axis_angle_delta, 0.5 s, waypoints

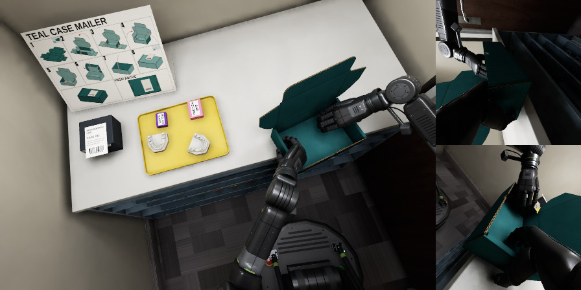R 535 -74 877, 22 7 -97, -22 97 2, 77, tips 15 1 125, 21 93 125, 4 92 125, -12 93 122, -28 94 107. L 472 121 890, 72 24 -66, -31 95 0, 6, tips 18 -36 124, 21 -56 125, 4 -57 123, -13 -57 121, -27 -57 109. Base. Camera 235 285 1704, 33 5 -94, -14 -99 -10

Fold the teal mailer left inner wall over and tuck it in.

right position: -0.2 0.0 -0.7; rotation: -0.51 -0.35 0.78 1.2; gripper: 7.1; thumb: 0.0 0.3 0.0; index: 0.0 -0.5 0.1; middle: 0.0 0.0 0.0; ring: 0.0 0.0 0.0; little: 0.0 0.0 0.0
left position: 0.1 -0.1 0.0; rotation: 0.46 -0.86 -0.23 0.8; gripper: 0.0; thumb: -0.3 -1.2 -0.4; index: 0.0 0.5 -0.2; middle: 0.0 0.0 0.0; ring: 0.0 0.0 0.0; little: 0.0 0.0 0.0
base: 0.0 0.0 0.0
